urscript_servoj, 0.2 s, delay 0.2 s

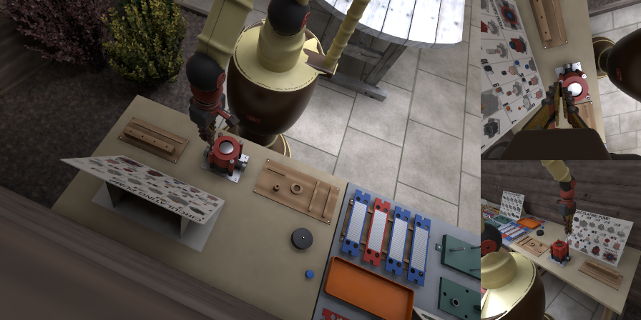R joints 9 -4 33 109 1 42 91, 464 -68 1028, 0 1 -100, -98 20 0, 4. Torso joints 257. Base. Camera 827 124 1756, -41 -9 -91, -39 92 8
servoj([0.1641, -0.0684, 0.5720, 1.9086, 0.0171, 0.7277, 1.5949])
rq_move(248)
set_torso([0.257])
set_base([0.000, 0.000, 0.0000])

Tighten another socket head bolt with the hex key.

servoj([0.1559, -0.0549, 0.5699, 1.8903, 0.0058, 0.7442, 0.6401])
rq_move(255)
set_base([0.000, 0.000, 0.0002])
